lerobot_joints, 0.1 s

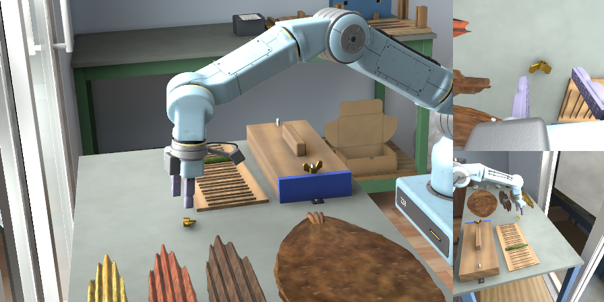R joints -16 52 2 59 -23 76 -19, 709 197 63, 10 3 -99, 26 -96 0, 55. Torso joints 397. Camera 813 1495 627, -13 -93 -34, -99 16 -5
{"j1.pos": -16.2, "j2.pos": 51.6, "j3.pos": 1.6, "j4.pos": 58.6, "j5.pos": -22.6, "j6.pos": 75.6, "j7.pos": -18.8, "grip.pos": 77, "t1.pos": 396.6}

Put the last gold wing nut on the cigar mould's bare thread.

{"j1.pos": -17.9, "j2.pos": 51.8, "j3.pos": -1.1, "j4.pos": 59.3, "j5.pos": -21.1, "j6.pos": 74.4, "j7.pos": -9.2, "grip.pos": 77, "t1.pos": 396.5}
